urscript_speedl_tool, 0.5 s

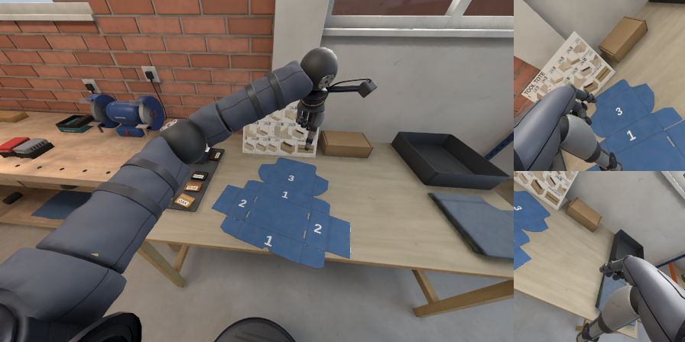R 532 229 148, 0 100 0, 20 0 98, 96, tips 15 -12 123, 21 106 124, 4 106 125, -13 107 122, -28 104 102. L 165 288 461, -3 100 -8, -35 -9 -93, 72, tips 15 12 123, 15 -105 124, 6 -43 75, -10 -40 66, -21 -39 60. Base. Head 11 43. Camera 616, 0 68 73, 100 0 0

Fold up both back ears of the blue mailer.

speedl(in_tool([0.000, 0.000, 0.000, 0.00, 0.00, 0.00]), a=5) # right
rq_move(0) # right
set_thumb([0.000, 0.000, 0.000]) # right
set_index([0.000, 0.000, 0.000]) # right
set_middle([0.000, 0.000, 0.000]) # right
set_ring([0.000, 0.000, 0.000]) # right
set_little([0.000, 0.000, 0.000]) # right
speedl(in_tool([-0.127, -0.034, 0.136, -0.19, 0.09, 0.76]), a=5) # left
rq_move(64) # left
set_thumb([0.000, 0.000, 0.000]) # left
set_index([0.000, 0.000, 0.000]) # left
set_middle([0.000, 0.000, 0.000]) # left
set_ring([0.000, 0.000, 0.000]) # left
set_little([0.000, 0.000, 0.000]) # left
set_base([0.000, 0.000, 0.000])
set_head([0.00, 0.00])
